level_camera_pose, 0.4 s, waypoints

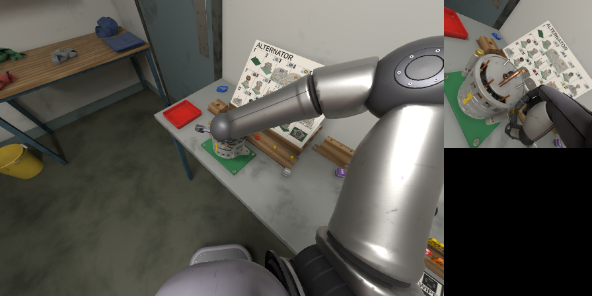R 48 458 352, 1 100 1, 53 -1 85, 4, tips 14 26 91, 15 49 93, 5 36 62, -8 34 55. Base. Head -6 54. Camera 614, 0 81 58, 100 0 0
R512615338501600501553499585004t500500500i500500500m500500500r500500500 B500500500 E500500

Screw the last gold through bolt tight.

R512615338500600500569499573000t501512493i503486491m500500496r500500497
